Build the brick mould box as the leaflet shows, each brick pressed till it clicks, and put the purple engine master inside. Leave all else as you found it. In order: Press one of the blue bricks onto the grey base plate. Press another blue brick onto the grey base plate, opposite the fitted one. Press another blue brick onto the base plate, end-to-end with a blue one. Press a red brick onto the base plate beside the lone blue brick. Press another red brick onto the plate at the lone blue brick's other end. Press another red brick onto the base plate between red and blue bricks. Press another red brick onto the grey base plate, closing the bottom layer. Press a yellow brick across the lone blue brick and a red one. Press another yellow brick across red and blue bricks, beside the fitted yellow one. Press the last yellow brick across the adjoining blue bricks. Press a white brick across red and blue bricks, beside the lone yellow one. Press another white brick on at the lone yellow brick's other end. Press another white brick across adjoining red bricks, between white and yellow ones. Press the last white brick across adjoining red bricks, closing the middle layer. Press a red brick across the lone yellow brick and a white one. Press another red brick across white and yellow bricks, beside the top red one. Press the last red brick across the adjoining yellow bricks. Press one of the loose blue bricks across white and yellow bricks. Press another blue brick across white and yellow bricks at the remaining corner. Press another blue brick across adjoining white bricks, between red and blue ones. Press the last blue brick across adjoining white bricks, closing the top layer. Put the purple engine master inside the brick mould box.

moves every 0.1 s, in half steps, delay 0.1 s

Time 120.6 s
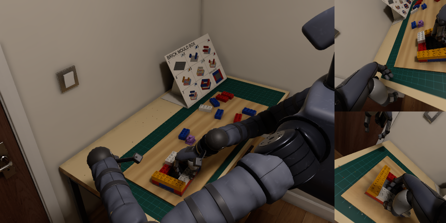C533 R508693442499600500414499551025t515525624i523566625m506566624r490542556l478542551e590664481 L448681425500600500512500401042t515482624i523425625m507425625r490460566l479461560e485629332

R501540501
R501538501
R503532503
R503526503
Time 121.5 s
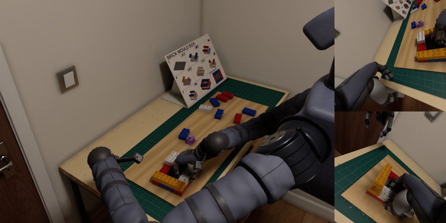C533 R508696442499600500414499551026t515524624i523566625m506566624r490543556l478542551e591665481 L448681425500600500512500401042t515482624i523425625m507425625r490460566l479461560e485629332

R504496501t500498500i500502500m500502500
R504484501t500497500i500504500m500503500
R501470501t500493500i500508500m500508500r500499502l500499501
R502462510500504500500t500493500i500510500m500510500r500497503l501498505e488486511
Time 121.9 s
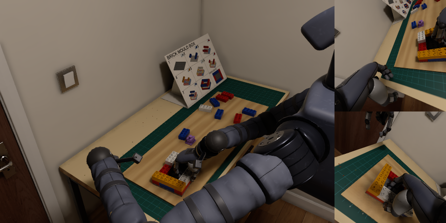C533 R508693443500600500414500551036t515520624i523571625m506570624r490543556l478541551e590665481 L448681425500600500512500401042t515482624i523425625m507425625r490460566l479461560e485629332

R505464521500508500500i500507500m500508501r500498506l500499504
R511478542500514500500r500499504l501498504
R516490563500520500500r500500503l501499504
R524498588500528500500r500500502l501499504
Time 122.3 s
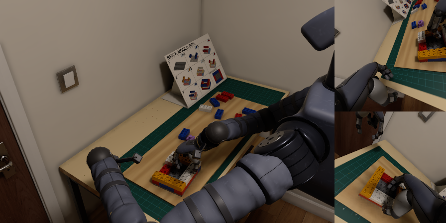C533 R510687451500600500420500560048t515515624i523578625m506578625r490540562l479539556e591663485 L447681425500600500512500401042t515482624i523425625m507425625r490460566l479461560e485630332

R528500607500534500500r500500502
R532500627501540499500r500500502e545494545
R535500641501546499500r500500502l500500501e545488548
R539500649500550500500r500500502e547488544
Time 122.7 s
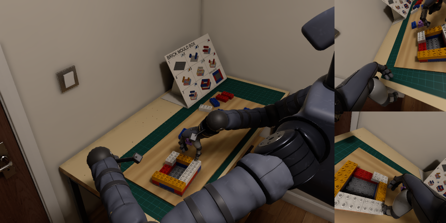C533 R517687478500600500441500581048t515515624i523578625m506578625r490540564l479539559e601662495 L447681425500600500512500401042t515482624i523425625m507425625r490460566l479461560e485629332

R539500649500550500500e543490539
R539500649500548500500e536486535
R537500651501548499500e530482532
R537500651501548499500e520480529
